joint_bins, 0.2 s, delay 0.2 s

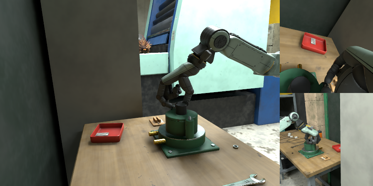R joints -8 19 95 -21 -83 41, 694 32 913, 5 8 -100, 82 -57 0, 3, tips 22 40 128, 25 69 132, 8 55 76, -14 52 68. Torso joints 693. Camera 896 643 1110, -14 -97 -21, -99 15 -5

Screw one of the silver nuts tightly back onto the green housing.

141 130 125 168 131 67 23 128 128 129 128 130 128 128 127 134 128 126 133 128
